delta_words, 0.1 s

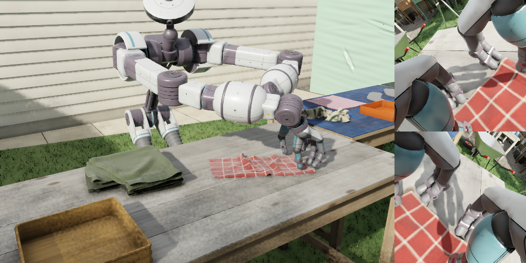R 394 548 1193, -1 100 -1, 91 1 42, 34, tips 21 31 153, 30 85 155, 6 85 155. L 374 549 1318, -1 100 1, -99 -1 16, 34, tips 21 -31 153, 30 -85 155, 6 -85 155. Base. Camera 1383, -1 33 94, 100 2 0

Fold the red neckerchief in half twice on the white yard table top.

R left 4 down 6 tipaway 0 open 1t500500500i500500500m500500499 L left 2 down 6 tipaway 0 open 1t500500500i500500500m500500500 B500500500
